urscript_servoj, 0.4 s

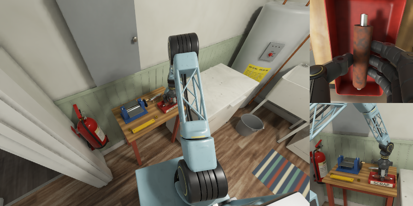R joints 8 51 -9 97 13 34 -44, 738 -167 50, 0 0 -100, 94 34 0, 25, tips 0 -26 175, 30 23 177, 0 22 177, -30 22 178. Torso joints 567. Camera 16 182 916, 64 -18 -75, -27 -96 0
servoj([0.1314, 0.8870, -0.1536, 1.6888, 0.2198, 0.5848, -0.7654])
rq_move(214)
set_thumb([0.000, -0.026, 0.175])
set_index([0.030, 0.023, 0.177])
set_middle([0.000, 0.022, 0.177])
set_ring([-0.030, 0.022, 0.178])
set_torso([0.567])

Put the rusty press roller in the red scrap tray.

servoj([0.1341, 0.8962, -0.1499, 1.6888, 0.2208, 0.5743, -0.7667])
rq_move(238)
set_thumb([0.000, 0.004, 0.161])
set_index([0.030, 0.007, 0.172])
set_middle([0.000, 0.006, 0.172])
set_ring([-0.030, 0.004, 0.172])
